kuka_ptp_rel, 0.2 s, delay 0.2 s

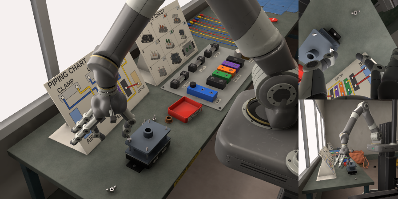R joints -21 31 -5 117 -5 37 -36, 515 134 911, 0 0 -100, 78 63 0, 54, tips 0 -44 177, 30 125 157, 0 34 178, -30 123 159. Torso joints 801. Camera 7 796 1671, 39 -70 -60, -88 -48 0

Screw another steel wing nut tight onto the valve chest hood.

PTP_REL {A1 0.00, A2 -0.59, A3 -4.61, A4 1.43, A5 3.83, A6 -0.37, A7 11.03}
GRIP(45.8)
SET_thumb({thumb_x 0.0, thumb_y 1.5, thumb_z -0.2})
